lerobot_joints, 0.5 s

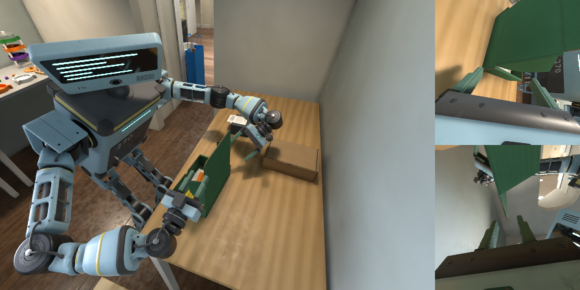R joints 92 51 -60 91 -4 55 85, 554 -147 281, 1 97 26, -100 2 -3, 40. L joints 115 24 -82 42 -43 106 -48, 582 157 149, -52 -65 -56, -74 1 67, 100. Torso joints 352. Base. Camera 778 -484 780, -32 67 -67, 90 43 1
{"right_j1.pos": 91.8, "right_j2.pos": 51.2, "right_j3.pos": -60.4, "right_j4.pos": 90.7, "right_j5.pos": -3.9, "right_j6.pos": 55.3, "right_j7.pos": 85.0, "right_grip.pos": 36, "left_j1.pos": 114.8, "left_j2.pos": 23.9, "left_j3.pos": -82.2, "left_j4.pos": 42.4, "left_j5.pos": -43.4, "left_j6.pos": 106.5, "left_j7.pos": -48.1, "left_grip.pos": 91, "t1.pos": 351.7, "forward.pos": 0.0, "left.pos": 0.0, "turn_left.pos": 0.0}

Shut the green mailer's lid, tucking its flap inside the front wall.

{"right_j1.pos": 91.1, "right_j2.pos": 50.9, "right_j3.pos": -59.8, "right_j4.pos": 90.7, "right_j5.pos": -2.9, "right_j6.pos": 55.2, "right_j7.pos": 84.7, "right_grip.pos": 36, "left_j1.pos": 114.8, "left_j2.pos": 23.1, "left_j3.pos": -82.4, "left_j4.pos": 40.7, "left_j5.pos": -43.4, "left_j6.pos": 107.5, "left_j7.pos": -47.9, "left_grip.pos": 91, "t1.pos": 351.8, "forward.pos": 0.0, "left.pos": 0.1, "turn_left.pos": 0.0}
